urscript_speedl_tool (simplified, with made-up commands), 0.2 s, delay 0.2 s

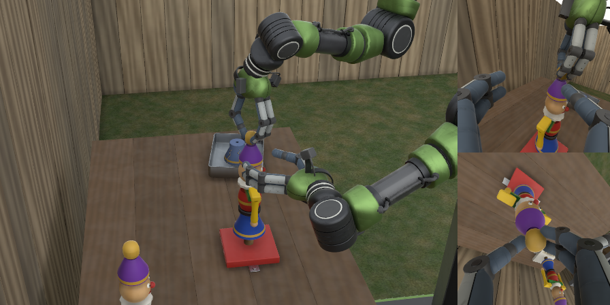R 51 665 1166, -1 98 -22, 74 -14 -66, 17, tips 0 -17 144, 12 17 146, -12 18 146. L 74 664 1049, -72 0 69, 69 0 72, 75, tips 0 47 145, 12 -46 147, -12 -46 147. Base. Camera 991, 0 52 85, 100 0 0

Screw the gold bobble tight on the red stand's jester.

right: speedl(in_tool([0.000, 0.000, 0.000, -0.03, -0.01, -0.05]), a=5)
right: rq_move(246)
right: set_thumb([0.000, -0.089, 0.039])
right: set_index([0.000, 0.071, 0.025])
right: set_middle([0.000, 0.080, 0.030])
left: speedl(in_tool([0.000, -0.001, -0.001, 0.00, 0.00, 0.00]), a=5)
left: rq_move(100)
left: set_thumb([0.000, 0.000, 0.000])
left: set_index([0.000, 0.000, 0.000])
left: set_middle([0.000, 0.000, 0.000])
set_base([0.000, 0.000, 0.00])
